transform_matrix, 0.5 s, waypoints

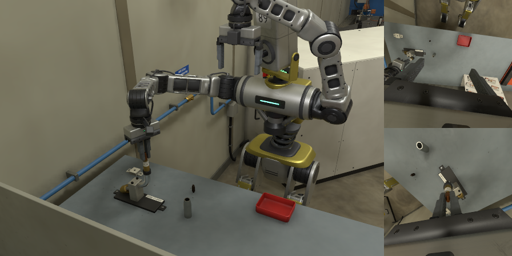R 520 -272 217, 1 0 -100, 96 -28 0, 11. L 342 -15 517, 0 0 -100, 0 100 0, 110. Base. Camera 1211 432 821, -72 -52 -46, -57 82 -4
right matrix: 0.281 0.960 0.005 0.520 0.960 -0.281 0.000 -0.272 0.002 0.005 -1.000 0.217; gripper: 0.011
left matrix: -1.000 -0.001 0.001 0.342 -0.001 1.000 -0.002 -0.015 -0.001 -0.002 -1.000 0.517; gripper: 0.110
base: 0.000 0.000 0.000

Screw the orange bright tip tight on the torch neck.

right matrix: 0.974 0.227 0.003 0.519 0.227 -0.974 -0.002 -0.273 0.002 0.002 -1.000 0.217; gripper: 0.000
left matrix: -1.000 -0.001 0.001 0.341 -0.001 1.000 -0.002 -0.016 -0.001 -0.002 -1.000 0.517
